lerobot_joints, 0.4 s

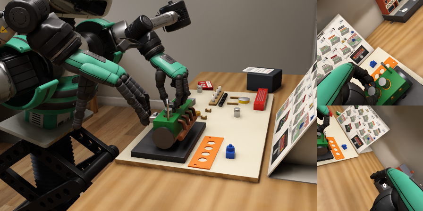R joints 122 93 -76 107 107 -83 -12, 458 -398 1028, 0 1 -100, 87 50 1, 96, tips 15 -12 123, 21 106 124, 4 106 125, -13 107 122, -28 104 102. L joints 123 23 -90 117 72 -86 86, 454 -54 939, -1 1 -100, -98 18 1, 13, tips 14 -31 124, 24 -60 125, 6 -59 125, -10 -43 56, -22 -42 51. Torso joints 142. Base. Camera 759 -907 1256, -35 87 -34, 93 36 -6
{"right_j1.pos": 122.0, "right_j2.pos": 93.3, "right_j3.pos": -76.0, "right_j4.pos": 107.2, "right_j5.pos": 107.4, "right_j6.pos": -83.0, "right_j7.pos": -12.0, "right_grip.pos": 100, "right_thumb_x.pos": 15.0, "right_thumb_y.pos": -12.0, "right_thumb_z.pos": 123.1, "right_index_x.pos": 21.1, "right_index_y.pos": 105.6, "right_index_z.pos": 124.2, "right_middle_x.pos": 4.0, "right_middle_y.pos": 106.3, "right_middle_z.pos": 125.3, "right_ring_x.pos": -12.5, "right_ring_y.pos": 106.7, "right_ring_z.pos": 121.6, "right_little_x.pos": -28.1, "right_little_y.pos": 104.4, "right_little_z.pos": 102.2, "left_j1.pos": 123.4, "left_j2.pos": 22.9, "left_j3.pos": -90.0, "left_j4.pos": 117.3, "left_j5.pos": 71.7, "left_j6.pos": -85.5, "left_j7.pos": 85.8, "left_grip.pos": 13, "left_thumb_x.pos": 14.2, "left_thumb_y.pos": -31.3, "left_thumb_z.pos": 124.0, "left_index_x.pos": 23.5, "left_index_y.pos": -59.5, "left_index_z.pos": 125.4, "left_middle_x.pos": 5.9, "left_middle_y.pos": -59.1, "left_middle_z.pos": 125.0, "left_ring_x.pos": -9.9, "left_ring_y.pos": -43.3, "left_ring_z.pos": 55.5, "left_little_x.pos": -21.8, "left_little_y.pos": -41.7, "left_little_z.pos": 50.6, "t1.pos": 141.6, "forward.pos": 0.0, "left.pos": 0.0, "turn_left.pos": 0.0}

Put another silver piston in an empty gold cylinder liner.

{"right_j1.pos": 122.0, "right_j2.pos": 93.2, "right_j3.pos": -76.0, "right_j4.pos": 107.0, "right_j5.pos": 107.4, "right_j6.pos": -83.0, "right_j7.pos": -12.0, "right_grip.pos": 100, "right_thumb_x.pos": 14.9, "right_thumb_y.pos": -12.0, "right_thumb_z.pos": 123.1, "right_index_x.pos": 21.1, "right_index_y.pos": 105.6, "right_index_z.pos": 124.2, "right_middle_x.pos": 3.9, "right_middle_y.pos": 106.3, "right_middle_z.pos": 125.3, "right_ring_x.pos": -12.6, "right_ring_y.pos": 106.7, "right_ring_z.pos": 121.6, "right_little_x.pos": -28.2, "right_little_y.pos": 104.3, "right_little_z.pos": 102.2, "left_j1.pos": 122.7, "left_j2.pos": 22.8, "left_j3.pos": -90.8, "left_j4.pos": 117.7, "left_j5.pos": 70.6, "left_j6.pos": -85.1, "left_j7.pos": 86.4, "left_grip.pos": 0, "left_thumb_x.pos": 14.9, "left_thumb_y.pos": -45.2, "left_thumb_z.pos": 120.0, "left_index_x.pos": 22.8, "left_index_y.pos": -52.9, "left_index_z.pos": 122.9, "left_middle_x.pos": 5.5, "left_middle_y.pos": -52.7, "left_middle_z.pos": 122.2, "left_ring_x.pos": -10.3, "left_ring_y.pos": -42.8, "left_ring_z.pos": 55.7, "left_little_x.pos": -21.1, "left_little_y.pos": -40.9, "left_little_z.pos": 51.2, "t1.pos": 141.4, "forward.pos": 0.0, "left.pos": 0.2, "turn_left.pos": 0.0}
